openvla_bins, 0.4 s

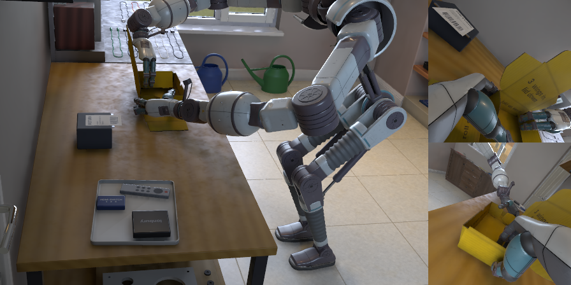R -268 -251 2146, -5 94 34, 25 35 -90, 42, tips 22 30 152, 30 92 154, 6 92 154. L -219 -166 1966, -21 -34 92, 95 -29 11, 116, tips 23 10 153, 30 -127 154, 6 -126 155. Base. Camera 1633, 9 -87 -48

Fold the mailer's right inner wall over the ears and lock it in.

128 128 128 128 128 128 80 128 130 128 128 128 128 128 127 128 142 145 99 131 133 118 255 128 129 127 128 127 127 128 127 128 128 128 128
